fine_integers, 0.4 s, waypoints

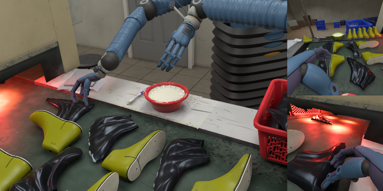R 963 170 765, 35 43 -83, 79 -61 2, 50, tips 15 9 144, 24 74 142, 6 74 142, -9 31 71. L 622 401 1022, 53 -25 -81, -40 -92 2, 116, tips 15 50 122, 23 -135 125, 6 -135 125, -11 -135 120. Camera 887 1419 1452, -15 -86 -49, -97 21 -7
96282,17014,76540,-24995,-12441,-7789,4992,1511,881,14388,2360,7352,14231,646,7394,14163,-866,3138,7095,62227,40081,102166,27992,-5715,9061,11620,1535,4958,12175,2317,-13465,12495,585,-13503,12489,-1105,-13534,12017

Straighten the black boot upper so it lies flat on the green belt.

97115,17806,76511,-25011,-12435,-7826,5125,1412,787,14389,2367,7438,14236,647,7327,14147,-868,3133,7100,62236,40094,102156,27995,-5715,9058,11620,1539,4988,12145,2291,-13462,12485,578,-13496,12496,-1099,-13487,12083
